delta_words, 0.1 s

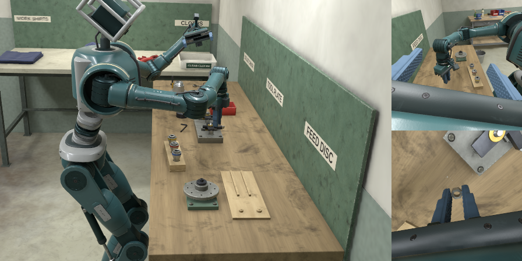R 114 648 1751, 0 100 0, 48 0 88, 18. L 25 359 2010, 6 7 -100, -96 28 -4, 110. Base. Camera 758, 1 36 93, 100 -4 0

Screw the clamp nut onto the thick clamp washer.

R left 5 down 3 away 27 ccw 10 close 9 L right 0 B500500500
